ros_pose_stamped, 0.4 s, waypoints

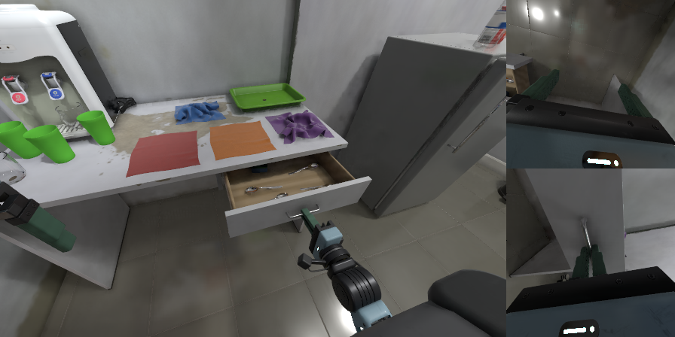R 489 -265 37, 99 0 -11, 11 0 99, 8. L 421 242 282, 0 0 -100, 0 100 0, 110. Base. Head -17 43. Camera 245 -24 514, 70 -21 -68, -29 -96 0
right_pose: {position: {x: 0.4891, y: -0.2651, z: 0.0374}, orientation: {x: 0.528, y: 0.527, z: 0.472, w: 0.470}}
right_gripper: {position: 0.0077}
left_pose: {position: {x: 0.4210, y: 0.2416, z: 0.2819}, orientation: {x: 0.000, y: -1.000, z: 0.000, w: 0.000}}
left_gripper: {position: 0.1100}
base: {forward: 0.0000, left: 0.0000, turn_left: 0.000}
head: {pan: -0.299, tilt: 0.752}

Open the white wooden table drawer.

right_pose: {position: {x: 0.4453, y: -0.2661, z: 0.0403}, orientation: {x: 0.529, y: 0.521, z: 0.474, w: 0.473}}
right_gripper: {position: 0.0000}
left_pose: {position: {x: 0.4202, y: 0.2416, z: 0.2822}, orientation: {x: 0.000, y: -1.000, z: 0.000, w: 0.000}}
head: {pan: -0.301, tilt: 0.751}
